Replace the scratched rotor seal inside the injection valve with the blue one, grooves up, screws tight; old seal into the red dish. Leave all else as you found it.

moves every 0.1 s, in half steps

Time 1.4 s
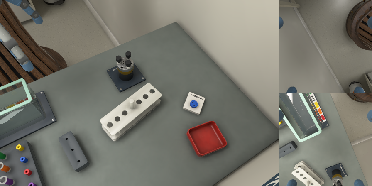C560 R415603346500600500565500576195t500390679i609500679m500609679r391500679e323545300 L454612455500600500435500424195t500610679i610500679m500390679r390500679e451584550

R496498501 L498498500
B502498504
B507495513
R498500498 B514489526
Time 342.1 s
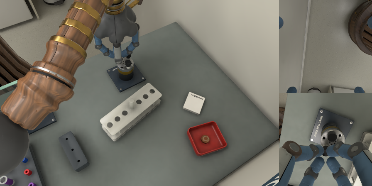C560 R485640369500600500518500402018t500481678i518500678m500518678r482500678e439590277 L459645491501600499494499400195t500610679i610500679m500390679r390500679e399618565

R493496497500412500500i505500502e500492498
R491498497500408500500
R489498496500406500500m500501500
R487498498500406500500e497496494
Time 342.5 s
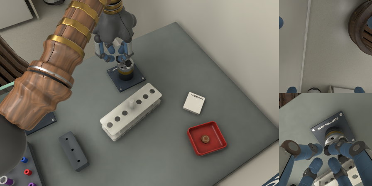C560 R483640369500600500577500437022t500479679i521500679m500521679r478500679e438589277 L459645491500600499494499400195t500610679i610500679m500390679r390500679e399618565

R489498498500406500500e500490498
R494498499500406500500e500496498
R496500499500406502500
R498500498500406502500e502496502
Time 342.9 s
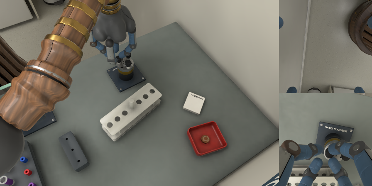C560 R482639369499600500600501503022t500479679i521500679m500521679r478500679e438588276 L459645491501600499494499400195t500610679i610500679m500390679r390500679e399618565

R498500498500408500500
R498498498500408500500
R498498498500406500500e502492502
R498500498500406500500
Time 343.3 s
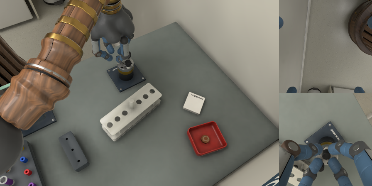C560 R482639369499600500573501568022t500479679i521500679m500521679r478500679e438586276 L459645491501600499494499400195t500610679i610500679m500390679r390500679e399618565

R498498498500406500500
R498498498500406500500e503498504
R500498498500408500500
R503500495500408500500e502494502
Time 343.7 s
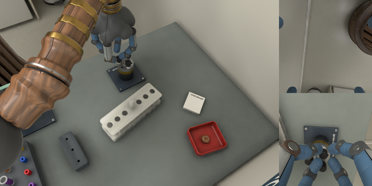C560 R482639369499600500511500599022t500479679i521500679m500521679r478500679e438586276 L459645491500600499494499400195t500610679i610500679m500390679r390500679e399618565

R505500495500410500500
R509498492500412498500e500492498
R512498490502412498500e497494496
R516498487500412500500e500498500
